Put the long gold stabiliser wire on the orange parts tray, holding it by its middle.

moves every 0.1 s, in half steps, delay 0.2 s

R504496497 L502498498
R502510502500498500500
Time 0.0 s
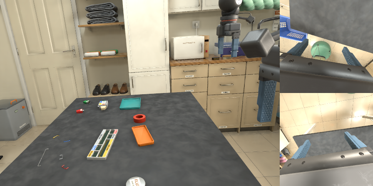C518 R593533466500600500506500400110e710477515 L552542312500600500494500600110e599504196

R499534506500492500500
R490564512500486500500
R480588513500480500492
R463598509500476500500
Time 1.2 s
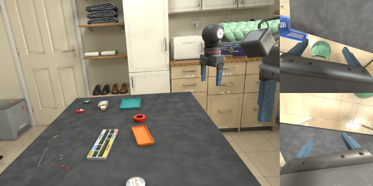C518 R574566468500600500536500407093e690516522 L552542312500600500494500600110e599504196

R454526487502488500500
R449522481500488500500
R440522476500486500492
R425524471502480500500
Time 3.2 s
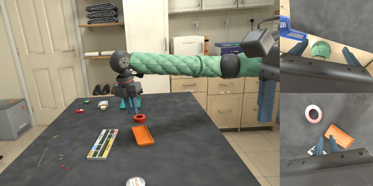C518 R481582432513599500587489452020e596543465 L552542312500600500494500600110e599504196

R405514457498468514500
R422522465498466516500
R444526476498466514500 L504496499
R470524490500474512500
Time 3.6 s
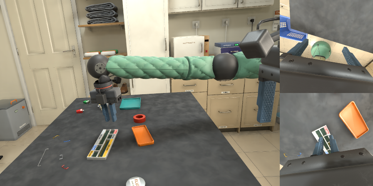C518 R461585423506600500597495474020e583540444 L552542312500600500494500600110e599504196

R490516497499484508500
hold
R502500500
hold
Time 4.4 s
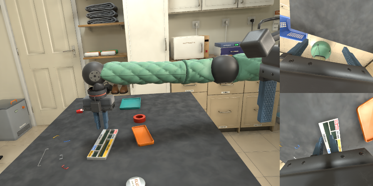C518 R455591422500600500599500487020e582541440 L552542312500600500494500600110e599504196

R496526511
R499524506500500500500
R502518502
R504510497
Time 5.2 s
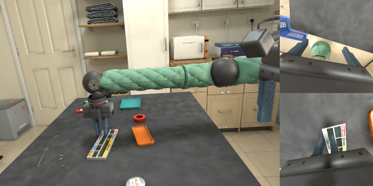C518 R454598424500600500599500488020e581544437 L552542312500600500494500600110e599504196

hold
R504496497
hold
hold
hold
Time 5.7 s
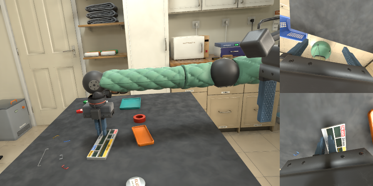C518 R454598424500600500599500488012e581544437 L552542312500600500494500600110e599504196

R508488499501502508500
R512480500502506516500e513506531
R517472506503512524500
R521466503504516530500
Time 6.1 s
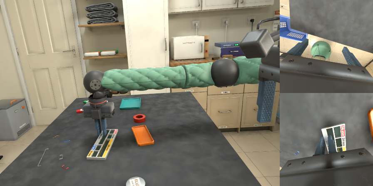C518 R455596425493600502599507486012e584545444 L552542312500600500494500600110e599504196

R525468502507518533500
R526470500509516533500
R524472498511514533500
R524472497511514535500
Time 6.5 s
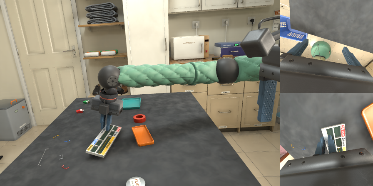C518 R459591425473596509593528476012e594547461 L552542312500600500494500600110e599504196

R524472497513512534500 L502498498
R526472496515510534500
R523472493515508534500
R521472491517506536500
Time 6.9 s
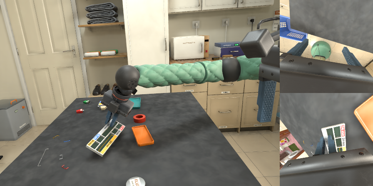C518 R463586425452585521581552472012e602549471 L552542312500600500494500600110e599504196

R519474491517502536500
R519476489519498534500
R519476489519496534500e514506514
R516476487519494534500
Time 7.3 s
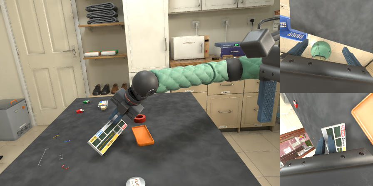C518 R467581423432565533562576481012e608550478 L552542312500600500494500600110e599504196

R515478490517492534500
R512482488517488534500
R510482488517486534500
R511482490517484532500
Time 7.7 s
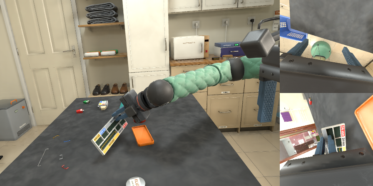C518 R470578421418545535546589493012e613552482 L552542312500600500494500600110e599504196

R511484490515482532500
R511486492515482532500
R509488493515480532500
R507488491513478532500
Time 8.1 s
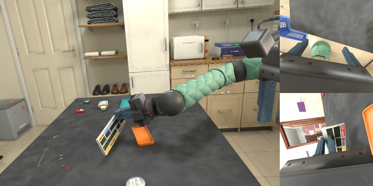C518 R471575420407522529525597508012e619555487 L552542312500600500494500600110e599504196

R507488495511478531500
R509490495510480529500
R507490495507484523500e508516501
R506496497504488516500
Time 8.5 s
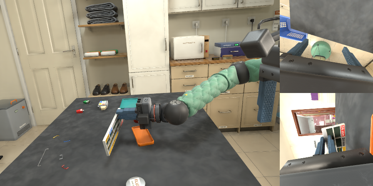C518 R473574418401497514500598519012e624559490 L552542312500600500494500600110e599504196

R504494497503494510500
R504496497501498504500
R502494498
hold
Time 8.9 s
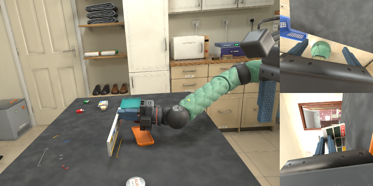C518 R473574418401491510493598520012e626560491 L552542312500600500494500600110e599504196

hold
hold
R504494497
R503492495
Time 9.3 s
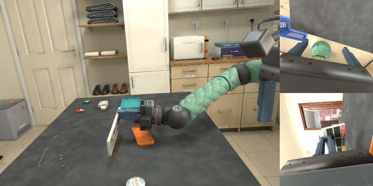C518 R473574418401491510493598520012e626560491 L552542312500600500494500600110e599504196

R504492497
hold
hold
hold
R502496498499504494500
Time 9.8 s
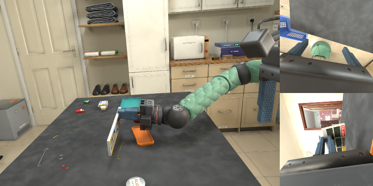C518 R473573418401491510493598520012e626559491 L552542312500600500494500600110e599504196

R500498498496510486500
R498498500493516479500
R496500503490520473500
R494502503487522469500
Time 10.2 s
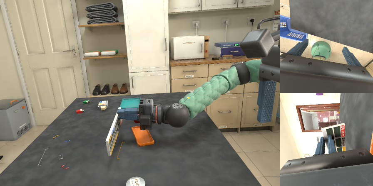C518 R473574418401500516503598517012e624558490 L552542312500600500494500600110e599504196

R494502503487522468500
R497504505487520468500
R495504507485520468500e461484469
R495508507483518466500
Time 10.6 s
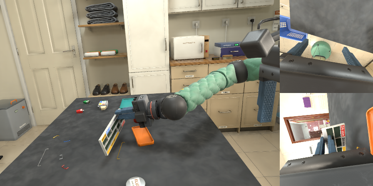C518 R471575419407524529527596507012e618555486 L552542312500600500494500600110e599504196

R493508507483516468500
R493510509483514466500
R491510507483512466500
R491512507481510464500
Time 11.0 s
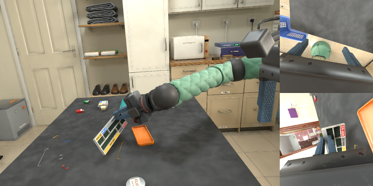C518 R470578421420548535548587491012e612551482 L552542312500600500494500600110e599504196

R489516508481508464500
R487516506481504466500
R485516508481500464500
R483518507481496464500
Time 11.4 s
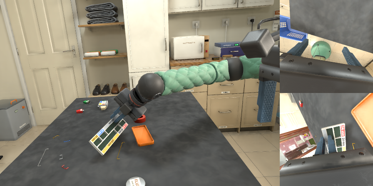C518 R467582423437571531567570477012e607549477 L552542312500600500494500600110e599504196

R482518505483494466500
R482518503483492466500
R480518501485490464500
R480520499485486466500
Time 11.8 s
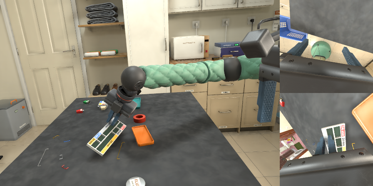C518 R462587425459590516585544472012e601548470 L552542312500600500494500600110e599504196

R482520499487484468500
R482520499489484467500
R481518495491484467500
R483520492493486469500
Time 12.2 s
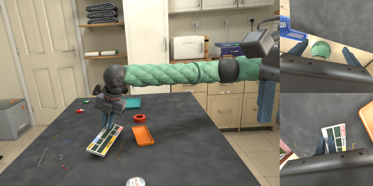C518 R458592425478598505595522479012e592547458 L552542312500600500494500600110e599504196

R487518494496486472500
R493512495499490482500
R500508498501494490510
R504500499499498496507
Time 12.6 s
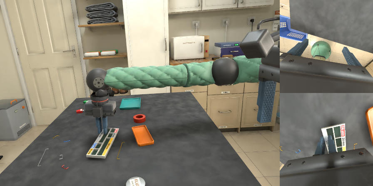C518 R454597424499600500599502488012e583544441 L552542312500600500494500600110e599504196

L504496499
hold
hold
hold
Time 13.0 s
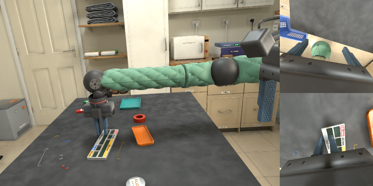C518 R454597424500600500599500489019e582543439 L552542312500600500494500600110e599504196

R504496497
hold
hold
R509480493
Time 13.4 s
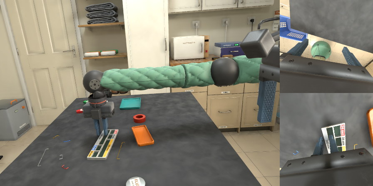C518 R454598424500600500599500489019e582543439 L552542312500600500494500600110e599504196

R515466482
R534460457500498500500e501496504
R551466434500498500496e507502517
R558480427e508516515
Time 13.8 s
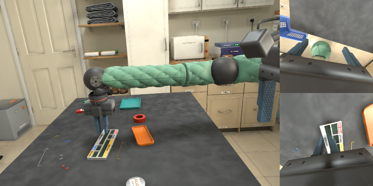C518 R459592418500600500599500489019e583543443 L552542312500600500494500600110e599504196

R556494427e505526503
R551508432e504528497
R546514439500498498500
R537518452
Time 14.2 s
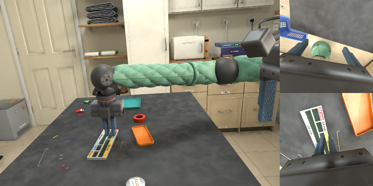C518 R469592404499600500599501489015e588546450 L552542312500600500494500600110e599504196

R531520463
R523522476
R514522484
R506516489
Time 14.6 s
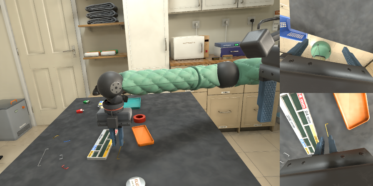C518 R474596398500600501600500490015e589550452 L552542312500600500494500600110e599504196

R505508493
R504502497
hold
hold
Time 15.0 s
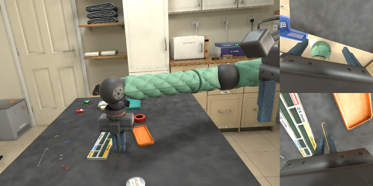C518 R475599397500600500600500490015e590552451 L552542312500600500494500600110e599504196

R502498500500500500497
hold
hold
R502498498500500500497
hold
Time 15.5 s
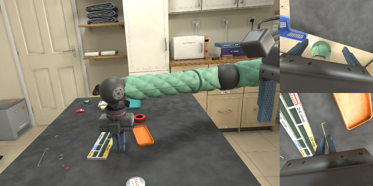C518 R475599397500600500600500490012e590552451 L552542312500600500494500600110e599504196

R504498497500500500497
hold
hold
R504490499
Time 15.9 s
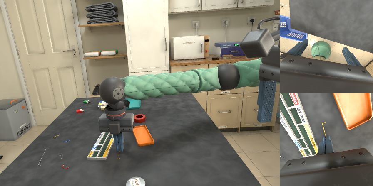C518 R475599397500600500600500490001e590552452 L552542312500600500494500600110e599504196

R507476503500498500500
R518460515500492500500
R538450537500482500500
R555454557500476500500
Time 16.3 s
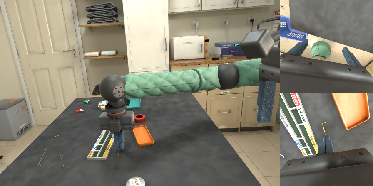C518 R477594399500600500600500494001e590551454 L552542312500600500494500600110e599504196

R565470569500474500500e544492568
R567490569500474500500
R560506564500474500500
R545518544500478498500
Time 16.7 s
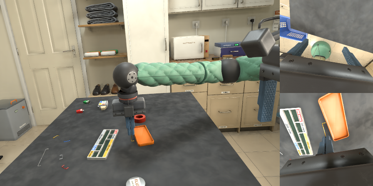C518 R490590413499600500599501513001e601548470 L552542312500600500494500600110e599504196

R526518525500486498500
R511512508
hold
R504498499 L502496498
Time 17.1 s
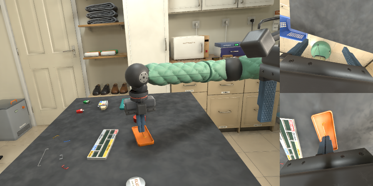C518 R494594418500600500598500521001e607550476 L552542312500600500494500600110e599504196

L504496497
hold
R502502500
R502512500 L502498498
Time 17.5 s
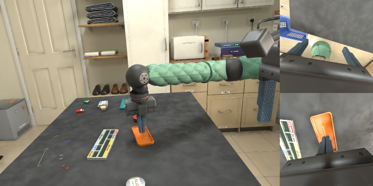C518 R495594418500600500598500521001e607550476 L552542312500600500494500600110e599504196

R502518500
R502514498
R502506498
hold
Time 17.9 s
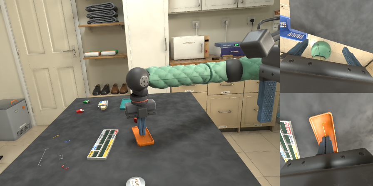C518 R495597418500600500598500521001e607551476 L552542312500600500494500600110e599504196

hold
hold
R502496498500500502513
hold
hold
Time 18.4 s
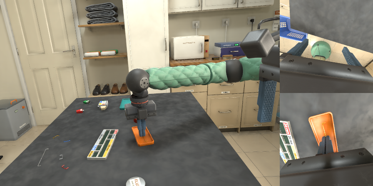C518 R494598418500600500598500521001e607552476 L552542312500600500494500600110e599504196

hold
R502488500
R504472499
R508446499500500500521
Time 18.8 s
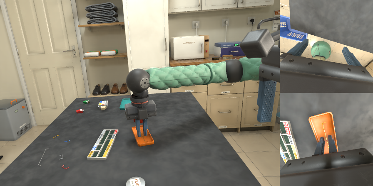C518 R494597418500600500598500521014e607552476 L552542312500600500494500600110e599504196

R516418500
R530400500500500500534e497466507
R547402501e506468515
R553414502500500500514e511472519
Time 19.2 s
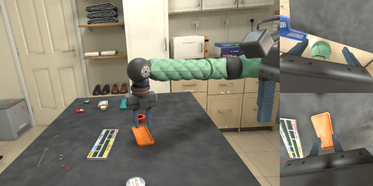C518 R497584418499600500598501521056e608546479 L552542312500600500494500600110e599504196

R551440503
R536464501
hold
hold
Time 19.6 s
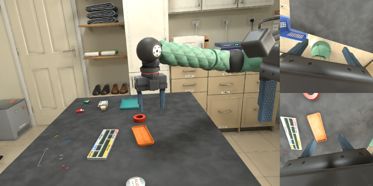C518 R507570418499600500598501521070e613542484 L552542312500600500494500600110e599504196

hold
hold
hold
hold
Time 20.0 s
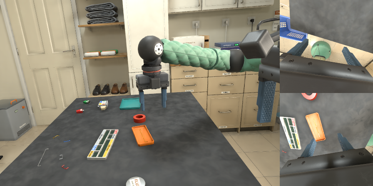C518 R507571418500600500598500521070e613542484 L552542312500600500494500600110e599504196

hold
hold
hold
hold
